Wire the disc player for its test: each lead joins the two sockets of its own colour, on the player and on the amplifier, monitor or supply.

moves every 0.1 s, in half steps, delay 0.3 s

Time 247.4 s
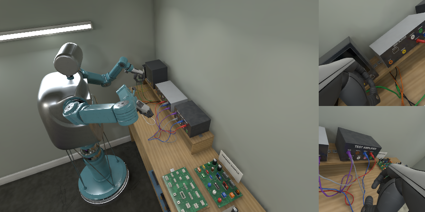C539 R470681450511598518585500447011t517528606i518566608m507543574e456618385 L453680558509599488407505464000t518462606i519449608m507455562e371682571

L524452497
L516454497
L510456495
L506462496
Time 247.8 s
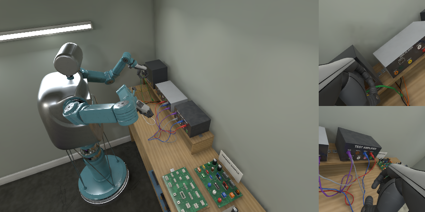C539 R470681450511598518585500447011t517528606i518566608m507543574e456618385 L460671558509599488407505464000t518462606i519449608m507455562e380675569

L502468494
L501482498
L500494500
hold
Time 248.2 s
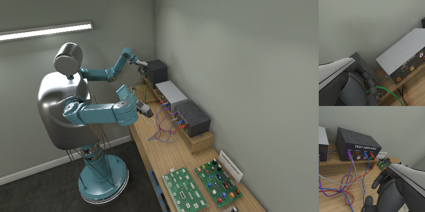C539 R470681450511598518585500448011t517528606i518566608m507543574e456618385 L462662557510599489407505464000t518462606i519449608m507455562e386668569

hold
hold
hold
hold
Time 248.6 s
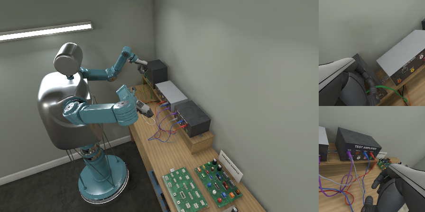C539 R470681450511598518585500448011t517528606i518566608m507543574e456618385 L462661557510599489407505464000t518462606i519449608m507455562e387667569

hold
hold
hold
hold
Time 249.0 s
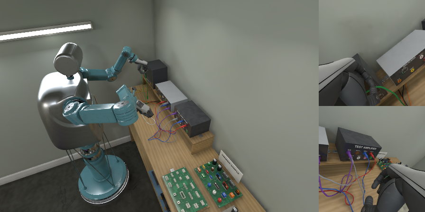C539 R470681450511598518585500447011t517528606i518566608m507543574e456618385 L462661557510599489407505464000t518462606i519449608m507455562e387667569

hold
hold
hold
hold
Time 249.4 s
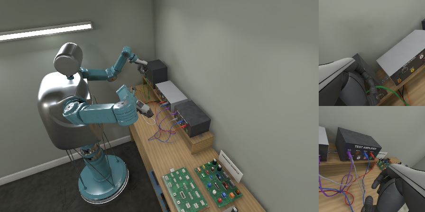C539 R470681450511598518585500447011t517528606i518566608m507543574e456618385 L462661557510599489407505464000t518462606i519449608m507455562e387667569

hold
hold
hold
hold
